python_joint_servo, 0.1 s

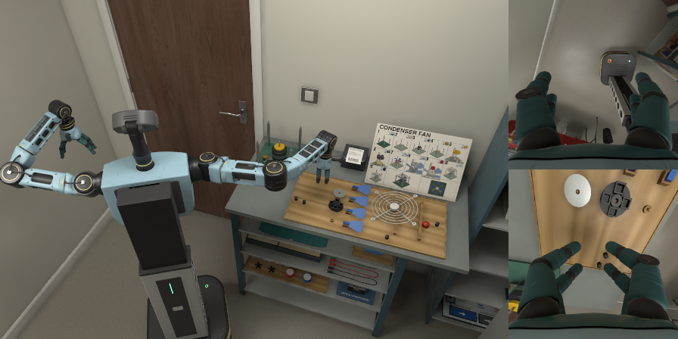R joints 84 123 -86 71 -86 90 -34, 112 -738 150, 0 0 -100, -95 31 0, 33, tips 19 -24 131, 19 25 131, -19 24 131, -19 -25 131. L joints 127 80 -93 121 -66 115 -44, 339 321 314, 0 0 -100, 0 -100 0, 112, tips 19 66 131, 19 -66 131, -19 -66 131, -19 66 131. Torso joints 734. Base. Camera -1145 -244 1457, 72 -10 -69, -18 -98 -4
right.servo_j([1.459, 2.147, -1.496, 1.238, -1.502, 1.573, -0.595])
right.gripper.move(0.033)
right.move_thumb(0.019, -0.024, 0.131)
right.move_index(0.019, 0.025, 0.131)
right.move_middle(-0.019, 0.024, 0.131)
right.move_ring(-0.019, -0.025, 0.131)
left.servo_j([2.221, 1.392, -1.628, 2.111, -1.145, 2.000, -0.761])
left.gripper.move(0.112)
left.move_thumb(0.019, 0.066, 0.131)
left.move_index(0.019, -0.066, 0.131)
left.move_middle(-0.019, -0.066, 0.131)
left.move_ring(-0.019, 0.066, 0.131)
torso.move(0.734)
base.move(0.000, 0.000, 0.000)

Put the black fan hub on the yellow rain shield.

right.servo_j([1.512, 2.162, -1.672, 1.131, -1.478, 1.448, -0.565])
right.move_thumb(0.019, -0.025, 0.132)
right.move_index(0.019, 0.024, 0.132)
right.move_middle(-0.019, 0.025, 0.131)
right.move_ring(-0.019, -0.024, 0.132)
left.servo_j([2.220, 1.392, -1.628, 2.112, -1.147, 1.999, -0.761])
